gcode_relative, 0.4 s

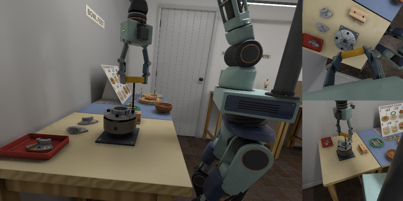R 414 245 230, 0 0 -100, -57 -82 0, 78. Base. Camera 201 703 268, 29 -93 -22, -95 -31 8

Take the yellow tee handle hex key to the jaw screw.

G91 G1 X-1.0 Y2.4 Z-6.2 A0.0 B0.0 C0.0 S69.4
